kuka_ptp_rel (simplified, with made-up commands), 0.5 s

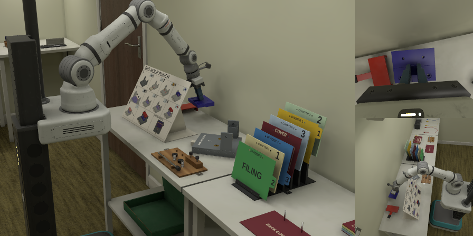R joints -15 52 86 -12 25 -151, 724 157 123, 31 -1 -95, -6 -100 -1, 16. Torso joints 602. Base. Camera -389 -1879 850, 41 85 -34, 90 -43 0

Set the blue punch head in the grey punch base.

PTP_REL {A1 9.01, A2 -5.73, A3 4.36, A4 -0.46, A5 0.39, A6 1.69}
GRIP(7.8)
